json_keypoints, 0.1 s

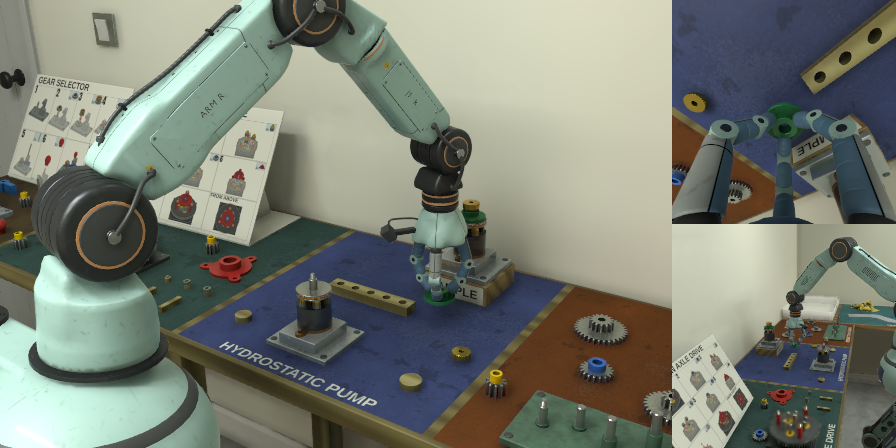R 510 -169 61, 1 0 -100, 93 36 1, 24, tips 0 -19 146, 18 10 146, -18 11 146. Base. Camera -508 -736 657, 73 57 -38, 60 -80 -3
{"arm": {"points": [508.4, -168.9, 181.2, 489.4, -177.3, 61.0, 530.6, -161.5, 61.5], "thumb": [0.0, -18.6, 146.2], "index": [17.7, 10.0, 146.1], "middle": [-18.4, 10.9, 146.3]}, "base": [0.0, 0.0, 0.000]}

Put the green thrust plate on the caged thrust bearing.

{"arm": {"points": [474.0, -142.4, 207.2, 461.2, -148.0, 87.1, 488.8, -137.3, 87.3], "thumb": [0.0, -7.2, 141.1], "index": [1.8, 0.9, 138.0], "middle": [-1.7, 0.9, 138.2]}, "base": [-0.1, -0.1, 0.000]}
